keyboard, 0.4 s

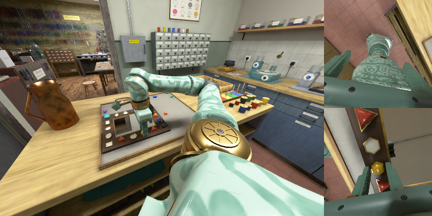R -78 323 345, 0 100 0, -42 0 91, 32. L -294 36 -66, 0 100 0, 38 0 92, 110. Base. Head -68 32. Camera 1427, 0 52 85, 100 0 0

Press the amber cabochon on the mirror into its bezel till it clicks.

R> d1 r11 s1
